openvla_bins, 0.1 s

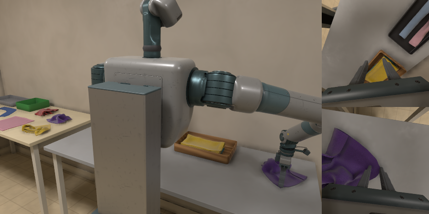R 628 396 1208, -1 96 28, -50 24 -83, 31. L 82 82 1492, 14 97 20, -28 -15 95, 55. Base. Camera 1532, 1 -96 -28

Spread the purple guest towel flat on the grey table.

129 128 129 128 128 128 53 128 128 128 128 128 128 109 128 128 128
